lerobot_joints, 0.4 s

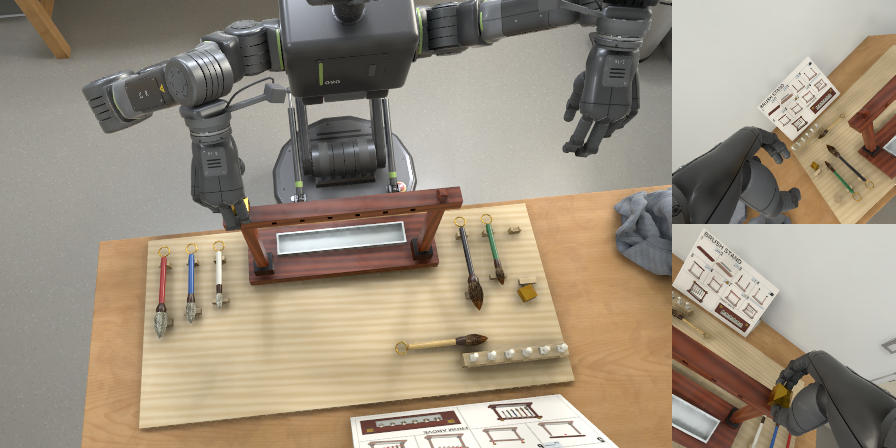R joints 132 46 -69 93 84 -104 47, 530 -231 331, 1 2 -100, 100 -1 1, 23, tips 15 29 124, 24 66 125, 7 67 125, -10 42 56, -22 42 51. L joints 159 48 -95 76 105 -98 21, 500 298 415, -1 1 -100, -98 18 1, 42, tips 15 -18 124, 24 -75 125, 7 -75 125, -10 -40 66, -21 -39 60. Torso joints 131. Base. Camera 919 -103 1090, -41 3 -91, 11 99 -2
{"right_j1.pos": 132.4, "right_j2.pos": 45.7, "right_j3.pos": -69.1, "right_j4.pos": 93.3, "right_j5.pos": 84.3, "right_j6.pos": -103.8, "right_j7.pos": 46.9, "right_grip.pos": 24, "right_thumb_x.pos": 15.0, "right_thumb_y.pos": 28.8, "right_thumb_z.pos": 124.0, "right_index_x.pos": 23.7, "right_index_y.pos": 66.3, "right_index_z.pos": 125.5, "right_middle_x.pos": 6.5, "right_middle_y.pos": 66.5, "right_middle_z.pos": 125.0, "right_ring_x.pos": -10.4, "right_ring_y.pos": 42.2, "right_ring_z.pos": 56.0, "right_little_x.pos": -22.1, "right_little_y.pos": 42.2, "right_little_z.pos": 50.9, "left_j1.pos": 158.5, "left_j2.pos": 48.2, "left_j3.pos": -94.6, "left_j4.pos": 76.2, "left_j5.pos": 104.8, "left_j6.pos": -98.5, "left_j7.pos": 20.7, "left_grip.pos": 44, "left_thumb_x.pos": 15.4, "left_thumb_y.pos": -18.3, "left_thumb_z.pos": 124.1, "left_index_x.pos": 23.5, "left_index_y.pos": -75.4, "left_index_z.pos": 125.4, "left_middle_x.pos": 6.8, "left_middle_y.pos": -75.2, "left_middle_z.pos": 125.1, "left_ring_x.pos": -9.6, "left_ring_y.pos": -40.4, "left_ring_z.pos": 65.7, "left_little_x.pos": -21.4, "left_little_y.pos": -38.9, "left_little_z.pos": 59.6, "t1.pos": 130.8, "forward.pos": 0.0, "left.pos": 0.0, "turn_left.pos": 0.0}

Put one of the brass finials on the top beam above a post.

{"right_j1.pos": 131.1, "right_j2.pos": 46.6, "right_j3.pos": -69.1, "right_j4.pos": 95.1, "right_j5.pos": 83.9, "right_j6.pos": -103.0, "right_j7.pos": 47.7, "right_grip.pos": 8, "right_thumb_x.pos": 17.0, "right_thumb_y.pos": 48.7, "right_thumb_z.pos": 117.3, "right_index_x.pos": 22.0, "right_index_y.pos": 55.6, "right_index_z.pos": 122.6, "right_middle_x.pos": 5.6, "right_middle_y.pos": 56.9, "right_middle_z.pos": 121.7, "right_ring_x.pos": -10.6, "right_ring_y.pos": 42.4, "right_ring_z.pos": 55.9, "right_little_x.pos": -21.4, "right_little_y.pos": 41.4, "right_little_z.pos": 51.5, "left_j1.pos": 158.5, "left_j2.pos": 48.3, "left_j3.pos": -94.6, "left_j4.pos": 76.2, "left_j5.pos": 104.8, "left_j6.pos": -98.5, "left_j7.pos": 20.7, "left_grip.pos": 44, "left_thumb_x.pos": 15.5, "left_thumb_y.pos": -18.4, "left_thumb_z.pos": 124.1, "left_index_x.pos": 23.5, "left_index_y.pos": -75.4, "left_index_z.pos": 125.3, "left_middle_x.pos": 6.8, "left_middle_y.pos": -75.2, "left_middle_z.pos": 125.0, "left_ring_x.pos": -9.5, "left_ring_y.pos": -40.4, "left_ring_z.pos": 65.5, "left_little_x.pos": -21.0, "left_little_y.pos": -39.2, "left_little_z.pos": 59.1, "t1.pos": 130.8, "forward.pos": 0.0, "left.pos": 0.0, "turn_left.pos": 0.0}
